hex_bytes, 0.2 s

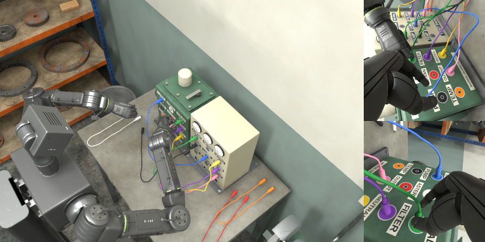R -51 1258 889, 65 56 51, -62 0 79, 9, tips 12 24 104, 13 54 105, 5 37 60, -8 33 55, -18 33 50. L -232 1243 949, 42 70 59, -82 0 58, 9, tips 12 -24 104, 13 -55 105, 5 -36 62, -8 -34 56, -18 -33 50. Base. Camera 1464, -1 81 59, 100 1 0

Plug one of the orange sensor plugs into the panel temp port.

800800800800800800E178008008008008008008027FF813800800800800800800800800800800800800E21800800800800800800800800800800800800800800800800800800
